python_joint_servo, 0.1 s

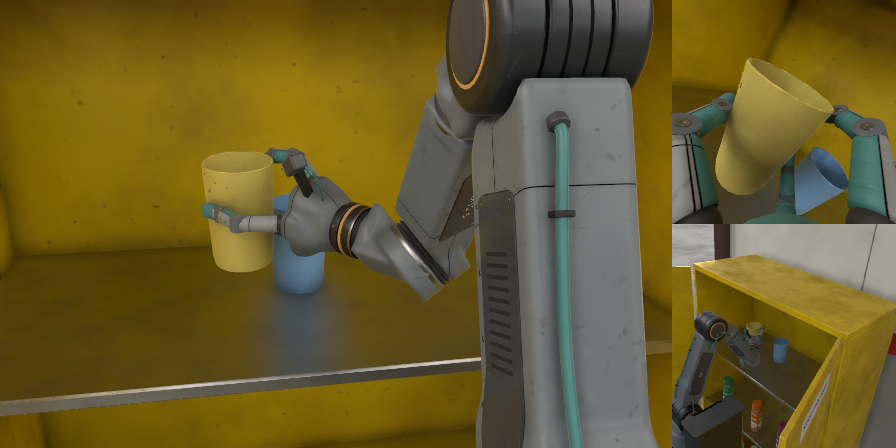R joints 92 15 131 -25 -79 135, 213 -535 184, 65 -76 1, -76 -65 2, 85, tips 0 -63 146, 35 28 146, -34 26 146. Torso joints 588. Camera 263 258 459, -18 -91 -37, -98 19 2
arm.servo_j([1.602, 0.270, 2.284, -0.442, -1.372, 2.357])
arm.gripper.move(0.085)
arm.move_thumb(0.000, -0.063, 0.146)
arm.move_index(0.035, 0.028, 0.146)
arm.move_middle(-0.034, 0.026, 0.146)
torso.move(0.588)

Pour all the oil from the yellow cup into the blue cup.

arm.servo_j([1.595, 0.373, 2.294, -0.486, -1.530, 2.399])
arm.gripper.move(0.070)
arm.move_thumb(0.000, -0.042, 0.145)
arm.move_index(0.025, 0.015, 0.143)
arm.move_middle(-0.025, 0.015, 0.143)
